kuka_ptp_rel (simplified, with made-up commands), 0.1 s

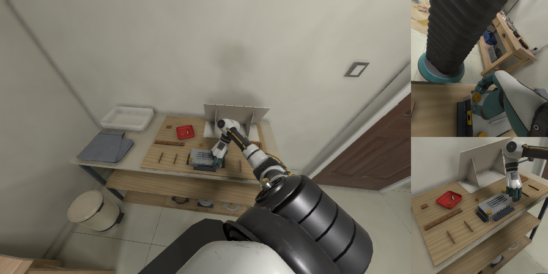R joints 14 41 77 75 -106 -104, 361 -412 80, 1 0 -100, -22 98 0, 31, tips 15 23 124, 24 70 126, 6 70 125, -10 40 66, -21 39 60. Torso joints 456. Base. Head -39 45. Camera 56 -56 760, 54 -44 -71, -63 -78 0

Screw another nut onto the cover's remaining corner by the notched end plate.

PTP_REL {A1 0.07, A2 -0.04, A3 -0.10, A4 -0.06, A5 -0.03, A6 -0.05}
GRIP(31.4)
